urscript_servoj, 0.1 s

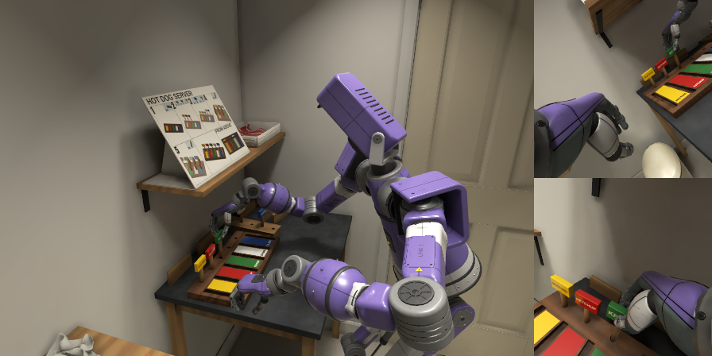R joints 51 31 -4 100 34 -76 30, 597 -279 133, 15 31 -94, 96 -26 7, 9, tips 15 35 125, 20 60 125, 4 58 126, -13 55 122. L joints 102 66 -95 124 36 -37 53, 505 147 142, 22 -13 -97, -84 48 -26, 25, tips 15 -27 124, 21 -67 125, 4 -67 126, -13 -67 122. Torso joints 425. Base. Camera 523 907 792, -9 -94 -34, -99 11 -2
servoj([0.8934, 0.5493, -0.0688, 1.7397, 0.5959, -1.3204, 0.5323]) # right
rq_move(231) # right
set_thumb([0.015, 0.035, 0.125]) # right
set_index([0.020, 0.060, 0.125]) # right
set_middle([0.004, 0.058, 0.126]) # right
set_ring([-0.013, 0.055, 0.122]) # right
servoj([1.7840, 1.1455, -1.6532, 2.1581, 0.6204, -0.6536, 0.9197]) # left
rq_move(189) # left
set_thumb([0.015, -0.027, 0.124]) # left
set_index([0.021, -0.067, 0.125]) # left
set_middle([0.004, -0.067, 0.126]) # left
set_ring([-0.013, -0.067, 0.122]) # left
set_torso([0.425])
set_base([0.000, 0.000, 0.0000])

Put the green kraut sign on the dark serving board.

servoj([0.8872, 0.5477, -0.0664, 1.7378, 0.5966, -1.3109, 0.5301]) # right
rq_move(255) # right
set_thumb([0.013, 0.050, 0.119]) # right
set_index([0.020, 0.051, 0.122]) # right
set_middle([0.004, 0.054, 0.123]) # right
set_ring([-0.012, 0.051, 0.120]) # right
rq_move(188) # left
set_index([0.021, -0.066, 0.125]) # left
set_middle([0.004, -0.066, 0.125]) # left
set_base([0.000, 0.000, -0.0001])
